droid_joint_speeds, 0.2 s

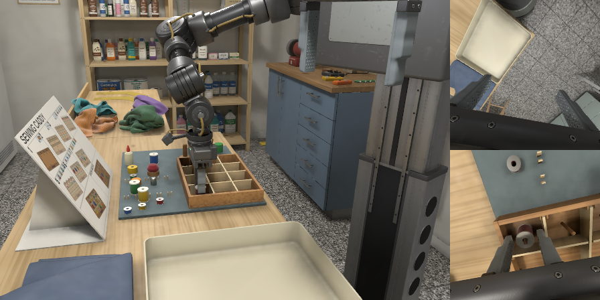R joints 65 43 -103 108 -66 -26 -5, 400 -287 57, 0 0 -100, -40 -92 0, 40. L joints 127 27 -119 98 -75 30 156, 538 245 446, 0 0 -100, 0 100 0, 110. Torso joints 877. Base. Camera 928 524 505, -57 -75 -34, -80 60 1

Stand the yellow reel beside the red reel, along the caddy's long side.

[0.23, 0.10, 0.10, 0.15, -0.24, 0.20, 0.15, 0.64, 0.00, -0.01, 0.00, -0.01, 0.00, 0.00, 0.00, 0.00, 0.000, 0.000, 0.000, 0.00]
